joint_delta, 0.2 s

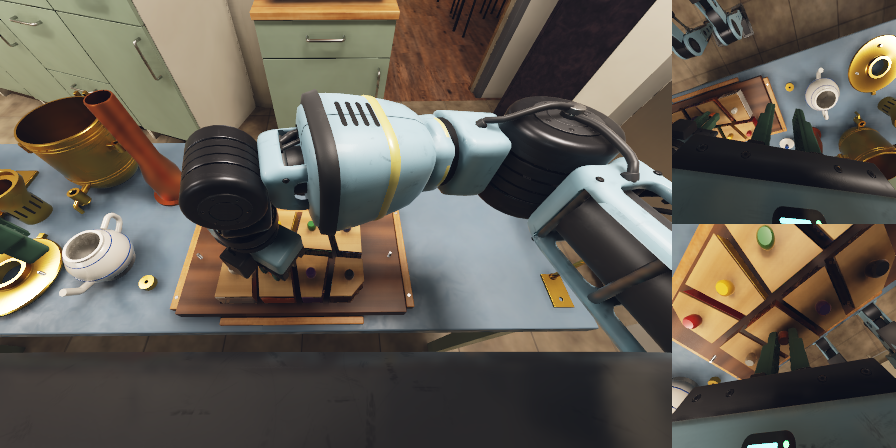R joints 116 -3 -88 101 84 -93 133, 365 101 813, -1 1 -100, -49 -87 0, 14. L joints 151 78 -92 137 113 -103 -148, 334 325 965, 1 1 -100, 50 87 1, 26. Torso joints 313. Base. Head 0 58. Camera 212 0 1198, 52 0 -85, 0 -100 0

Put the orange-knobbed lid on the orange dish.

R497501497499496503498486 B500500500 E500500
